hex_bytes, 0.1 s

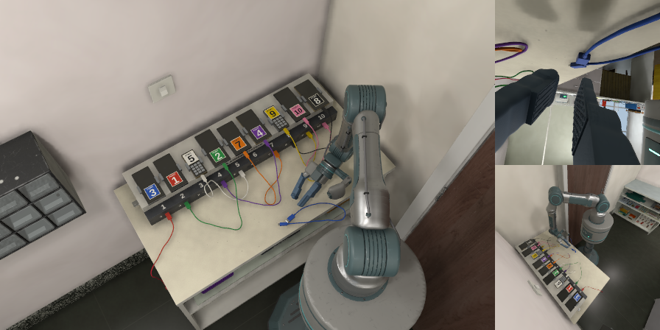R 144 1546 686, -61 49 -62, 66 -12 -75, 21. Base. Camera 2403, -3 88 48, 100 3 0

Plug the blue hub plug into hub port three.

7FB805826800800800C4C800800800
